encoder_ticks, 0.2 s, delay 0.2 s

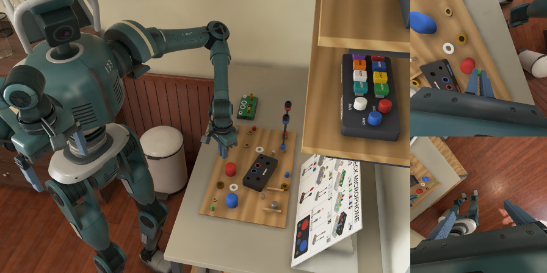R joints -8 131 41 110 -41 98 -138, 321 -265 533, 0 0 -100, 0 -100 0, 110. L joints 57 69 -88 119 -115 70 124, 337 291 91, 0 -1 -100, -94 35 -1, 7. Torso joints 500. Base. Camera 931 -518 1152, -46 55 -69, 80 59 -6
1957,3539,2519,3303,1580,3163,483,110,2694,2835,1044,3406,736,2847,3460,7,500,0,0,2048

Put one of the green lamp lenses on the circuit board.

1957,3539,2519,3303,1579,3163,483,110,2659,3031,1049,3410,797,2754,3259,0,500,0,0,2048
